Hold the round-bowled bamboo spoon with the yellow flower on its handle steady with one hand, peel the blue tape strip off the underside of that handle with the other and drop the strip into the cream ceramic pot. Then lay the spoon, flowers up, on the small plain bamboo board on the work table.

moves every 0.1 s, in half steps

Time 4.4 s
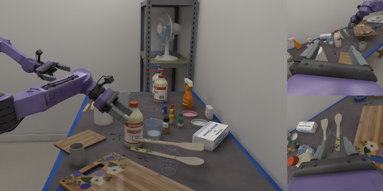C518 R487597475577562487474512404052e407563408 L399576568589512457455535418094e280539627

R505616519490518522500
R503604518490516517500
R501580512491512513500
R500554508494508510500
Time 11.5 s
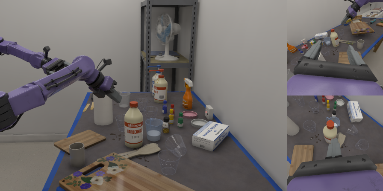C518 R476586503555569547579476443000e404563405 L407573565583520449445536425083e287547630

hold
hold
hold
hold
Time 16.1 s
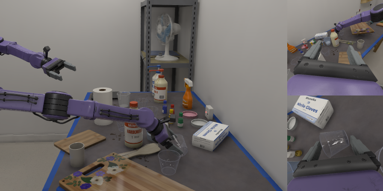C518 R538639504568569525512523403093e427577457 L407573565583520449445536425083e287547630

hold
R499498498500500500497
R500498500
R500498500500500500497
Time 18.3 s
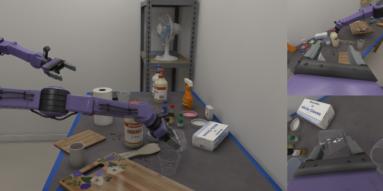C518 R536632503568569525512523403072e427571452 L407573565583520449445536425083e287548630

R486464496
R491474496
R496486499
hold
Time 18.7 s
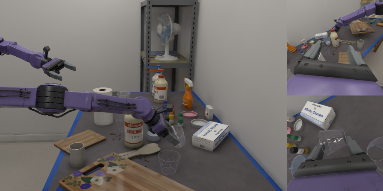C518 R534627502568569525512523403072e427568448 L407573565583520449445536425083e287548630

R500498500
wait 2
R496490499
R491478496
R483458492501498502500
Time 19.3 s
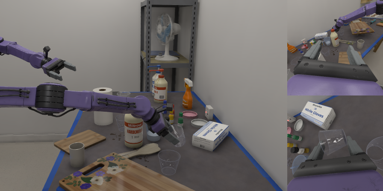C518 R534626502568569525512523403072e426566447 L407573565583520449445536425083e287547630

R471444487499496504500
R457446475495488512500
R446460465490478517500
R440478459486470525500
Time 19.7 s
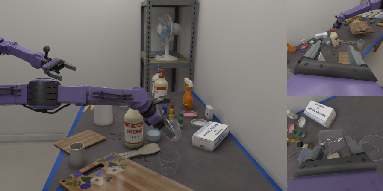C518 R529618499564572526515522404072e424561438 L407573565583520449445536425083e287548630

R440492457487468527500
R440498457485466529500
R440502457487466529500
R440500457485466529500
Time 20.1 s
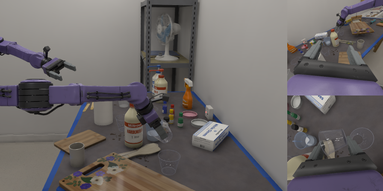C518 R517616491545584531533517407072e421559431 L407573565583520449445536425083e287548630

R439500455487466529500
R439500453485466529500
R439502453485466529500
R439510453485466529500
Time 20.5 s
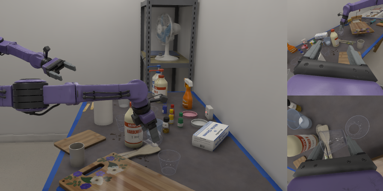C518 R506616482524593530548515414072e419558427 L407573565583520449445536425083e287548630

R441520454487468529500
R452542464490474524500
R466562474492482517500
R481574485
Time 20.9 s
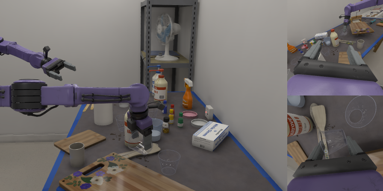C518 R498622475506596526560518422072e419559426 L407573565583520449445536425083e287547630

R492570494497496505500
R498558499
R500546500
R500534500
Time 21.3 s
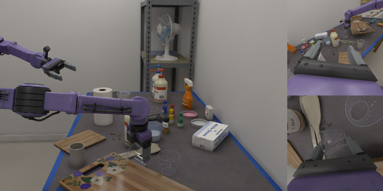C518 R497633475503597525561518423072e420562428 L407573565583520449445536425083e287547630

R500526500
R500516500
hold
hold
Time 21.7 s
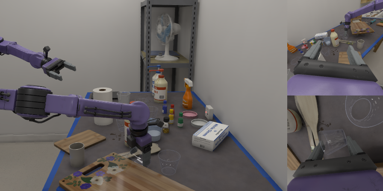C518 R497637475503597525561518423072e421564428 L407573565583520449445536425083e287547630

hold
R500500500500500500522
hold
hold
hold
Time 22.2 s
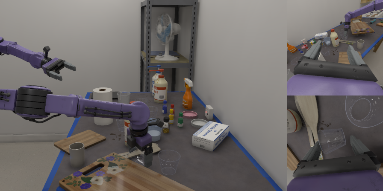C518 R497637475503597525561518423094e421564428 L407573565583520449445536425083e287547630

R498498499
R497490497
R498476494
R499454490499498498500
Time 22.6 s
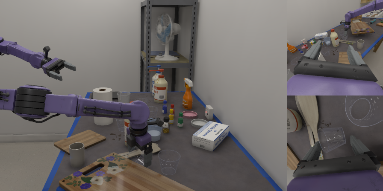C518 R497636474503597525561518423094e420563427 L407573565583520449445536425083e287547630

R498438486498494499500
R494438487493482498500
R493452491489470497500
R493472498485462498500
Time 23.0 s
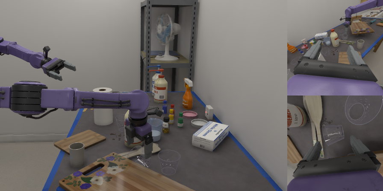C518 R496625472503598522568514428094e419559426 L407573565583520449445536425083e287548630

R497488503483458499500
R497496505482458497500
R495500505482456497500
R495500505482456497500
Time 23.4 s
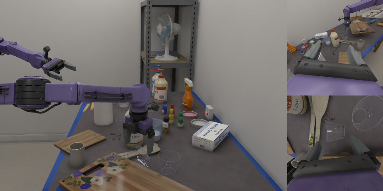C518 R495624473500599512584506447094e421557430 L407573565583520449445536425083e287547630

R496500507482456497500
R498500507482458497500
R498500507484458496500
R497500505484458496500
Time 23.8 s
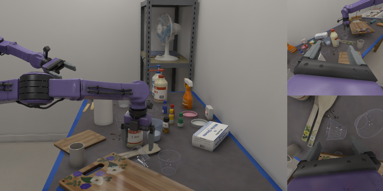C518 R495624474501600501596500471094e422555434 L407573565583520449445536425083e287547630

R495502505482456497500
R498500507482456495500
R498500507482456495500
R500500506482458497500
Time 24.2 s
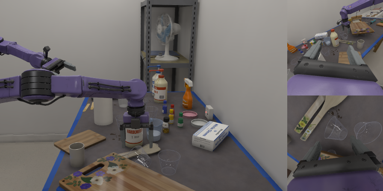C518 R494624475505600491600495498094e422553436 L407573565583520449445536425083e287547630

R498498507482458497500
R498500507482458497500
R498500507484456496500
R500500508484456496500
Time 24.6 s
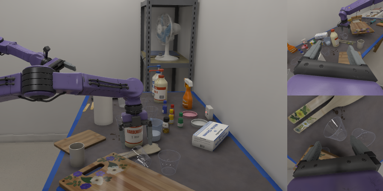C518 R494624476510598483597494525094e422551438 L407573565583520449445536425083e287547630

R500498506482456497500
R500498508482458497500
R500498508482458497500
R500498508484458496500
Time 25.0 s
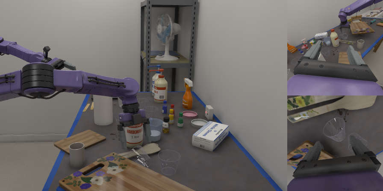C518 R494624477518595476586496550094e422549439 L407573565583520449445536425083e287547630

R500498508484458496500
R500500506486464496500
R500500506489472497500
R499500504493484498500
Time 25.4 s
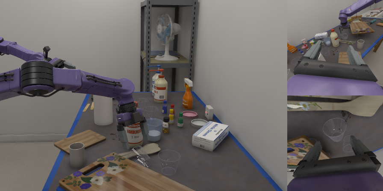C518 R494624479526593473573499569094e421548439 L407573565583520449445536425083e287547630

hold
R500500500
hold
hold
R501508498
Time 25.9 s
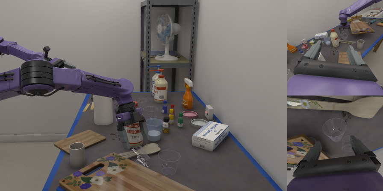C518 R494624479528592473571500571094e421548439 L407573565583520449445536425083e287547630

R503516497
R509532495498500499500
R513544494497502497500
R514548492
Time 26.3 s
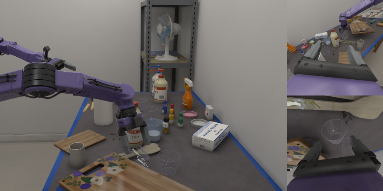C518 R496630478528592471571500570094e422550440 L407573565583520449445536425083e287547630

R514546490
R513540488499500498500
R511538488
R510530491
